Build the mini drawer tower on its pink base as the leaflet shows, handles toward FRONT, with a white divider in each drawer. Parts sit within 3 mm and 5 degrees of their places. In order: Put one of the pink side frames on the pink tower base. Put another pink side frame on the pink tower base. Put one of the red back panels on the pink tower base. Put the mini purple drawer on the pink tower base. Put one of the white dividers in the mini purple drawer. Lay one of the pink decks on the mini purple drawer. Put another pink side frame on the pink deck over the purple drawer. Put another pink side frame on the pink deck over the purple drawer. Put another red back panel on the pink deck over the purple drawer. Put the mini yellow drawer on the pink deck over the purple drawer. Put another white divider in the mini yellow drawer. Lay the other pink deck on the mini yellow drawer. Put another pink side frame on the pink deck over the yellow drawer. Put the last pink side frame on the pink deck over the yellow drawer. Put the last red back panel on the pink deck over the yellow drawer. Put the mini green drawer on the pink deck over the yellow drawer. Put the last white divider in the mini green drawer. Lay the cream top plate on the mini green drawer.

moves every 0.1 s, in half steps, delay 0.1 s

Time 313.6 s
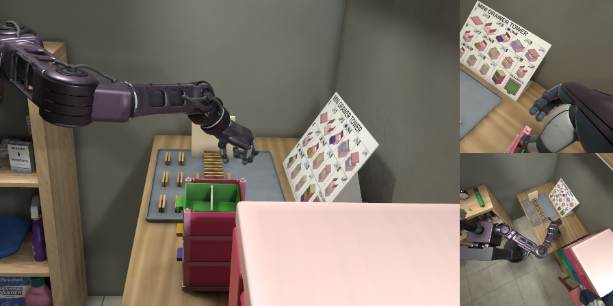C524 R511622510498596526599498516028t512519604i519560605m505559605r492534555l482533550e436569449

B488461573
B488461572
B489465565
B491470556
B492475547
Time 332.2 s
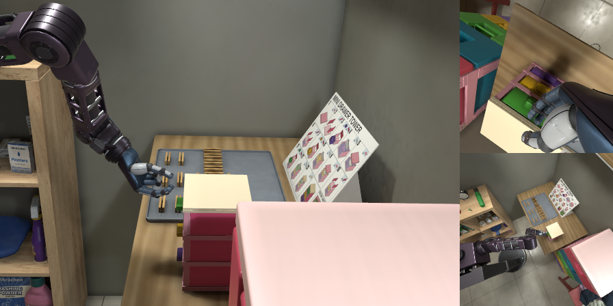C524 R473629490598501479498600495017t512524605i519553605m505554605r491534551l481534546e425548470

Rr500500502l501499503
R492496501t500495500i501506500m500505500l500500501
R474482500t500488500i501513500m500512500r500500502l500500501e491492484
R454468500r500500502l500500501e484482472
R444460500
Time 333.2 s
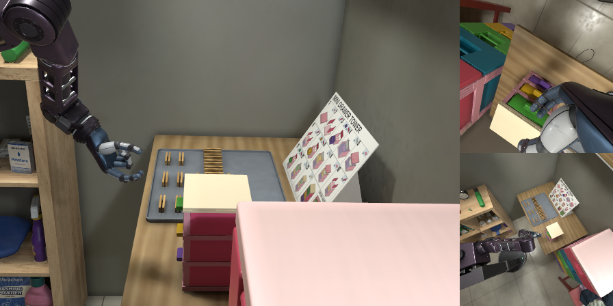C524 R456617489598502479497600495040t512513605i520566605m505566606r491534555l482532550e421538467

hold
hold
hold
hold
hold
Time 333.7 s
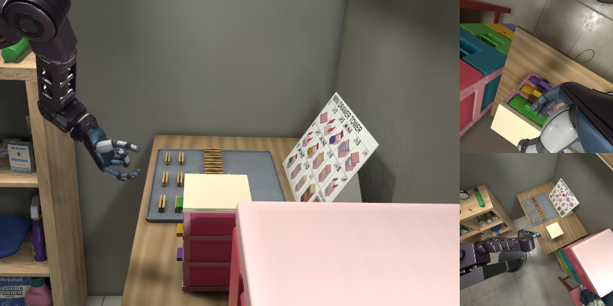C524 R455617489598501479498600495040t512513605i520566605m505566606r491534555l482532550e420537468

hold
hold
hold
hold
hold
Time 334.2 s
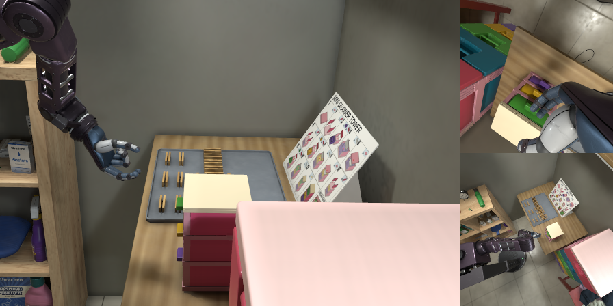C524 R455617489598501479498600495040t512513605i520566605m505566606r491534555l482532550e420537468

done
